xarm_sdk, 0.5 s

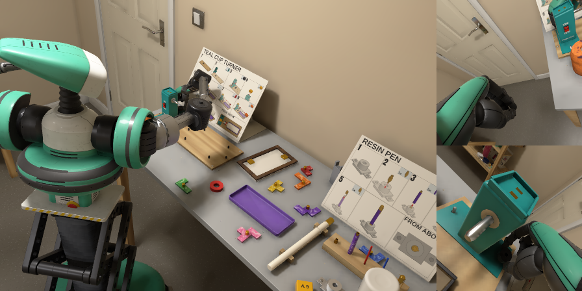R 676 -209 35, 2 1 -100, 47 88 2, 6, tips 8 33 125, 26 64 126, 6 45 70, -10 42 61, -21 41 55. L 461 152 184, 1 0 -100, -98 21 -1, 0, tips 14 -44 124, 21 -54 126, 4 -53 125, -13 -51 122, -27 -53 109. Base. Camera -924 -569 1068, 79 8 -61, 15 -99 6
right.set_servo_cartesian([675.7, -209.3, 34.7, 178.9, 0.4, 151.7])
right.set_gripper_position(57)
right.move_thumb(7.8, 32.7, 124.6)
right.move_index(26.0, 63.6, 126.0)
right.move_middle(6.3, 44.7, 69.6)
right.move_ring(-9.8, 42.3, 61.3)
right.move_little(-21.5, 40.8, 55.4)
left.set_servo_cartesian([461.0, 152.4, 184.1, -179.3, 0.3, -102.2])
left.set_gripper_position(0)
left.move_thumb(14.4, -44.5, 123.5)
left.move_index(20.7, -54.1, 125.9)
left.move_middle(4.4, -52.8, 125.0)
left.move_ring(-12.6, -50.6, 121.9)
left.move_little(-27.2, -52.9, 109.4)
base.move(0.0, 0.0, 0.0)

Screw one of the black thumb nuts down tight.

right.set_servo_cartesian([675.3, -210.3, 34.5, 179.0, 0.4, 151.7])
right.set_gripper_position(0)
right.move_thumb(21.7, 48.0, 118.6)
right.move_index(18.3, 47.5, 119.9)
right.move_middle(6.3, 44.7, 68.8)
right.move_ring(-9.8, 42.2, 61.3)
right.move_little(-20.8, 40.9, 54.7)
left.set_servo_cartesian([460.7, 151.9, 184.3, -179.3, 0.4, -102.2])
left.move_thumb(15.3, -47.3, 123.1)
left.move_index(20.4, -51.0, 124.9)
left.move_middle(4.5, -51.7, 124.4)
left.move_ring(-12.6, -50.5, 121.9)
left.move_little(-27.1, -52.9, 109.4)
